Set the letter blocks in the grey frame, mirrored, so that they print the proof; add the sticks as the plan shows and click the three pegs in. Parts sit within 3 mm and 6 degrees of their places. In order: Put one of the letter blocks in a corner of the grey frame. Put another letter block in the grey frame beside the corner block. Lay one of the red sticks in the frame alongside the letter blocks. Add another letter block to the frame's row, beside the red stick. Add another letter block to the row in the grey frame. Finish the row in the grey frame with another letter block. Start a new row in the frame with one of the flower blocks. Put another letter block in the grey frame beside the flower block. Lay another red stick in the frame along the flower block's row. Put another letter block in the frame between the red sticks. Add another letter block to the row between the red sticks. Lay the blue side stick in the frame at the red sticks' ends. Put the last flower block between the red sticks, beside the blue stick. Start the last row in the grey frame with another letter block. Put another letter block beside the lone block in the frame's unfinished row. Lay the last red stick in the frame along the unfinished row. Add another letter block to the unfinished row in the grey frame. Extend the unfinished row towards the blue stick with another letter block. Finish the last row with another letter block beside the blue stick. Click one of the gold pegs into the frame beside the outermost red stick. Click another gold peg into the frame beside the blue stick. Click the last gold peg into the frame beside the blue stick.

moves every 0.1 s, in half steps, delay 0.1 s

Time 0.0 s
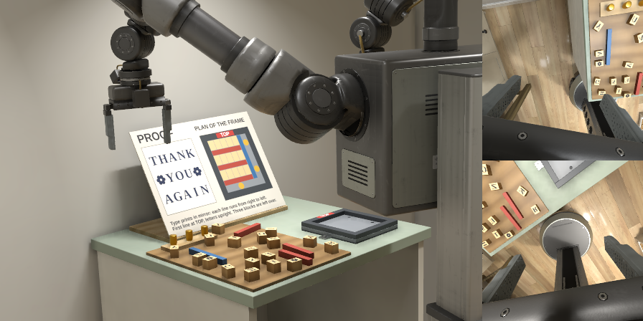C512 R571581706501600500593499537110e625474699 L443580676500600499593501537110e453495615

hold
R500496500 L500496500
R500486500e500486500 L500486500e500486500
R500472500e500470500 L500470500e500470500
R502458500e500458500 L502456500e500458500
R502448498e504454497 L502448498e502452498
R502446500e504452497 L500448500e502452498
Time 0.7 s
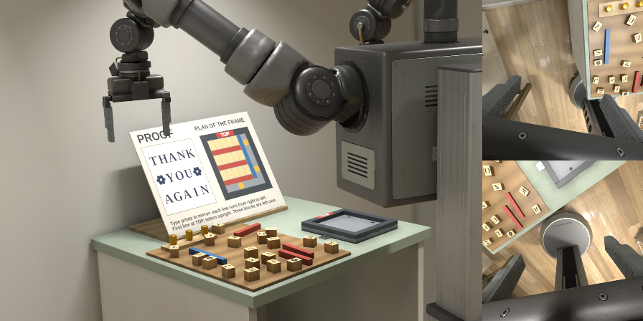C512 R571575706501600500593499537110e626466699 L443573676500600499593501537110e454488615

R500448500e502452498 L500450500e502452500
R500454500e500454500 L500454500e500454500
R500456500e500456500 L500456500e500456500
R500458500e500456500 L500456500e500456500
R500458500e500458502 L502458500e500458500
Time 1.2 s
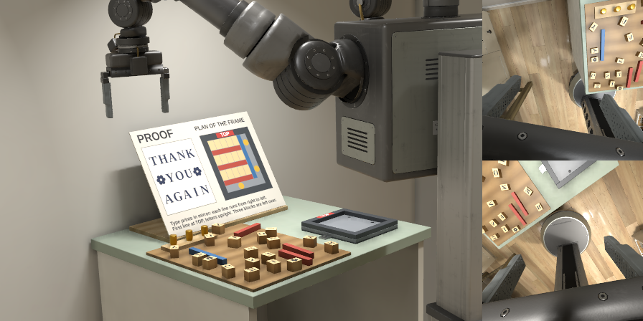C512 R571562706501600500593499537110e626455699 L443561676500600499593501537110e454476615

R500456500e500456500 L502454500e500456500
R500456500e500456500 L500456500e500456500
R500458500e500456500 L500458500e500456500
R500458500e500458500 L500458500e500458500
R502462500e498458502 L500462500e498460500
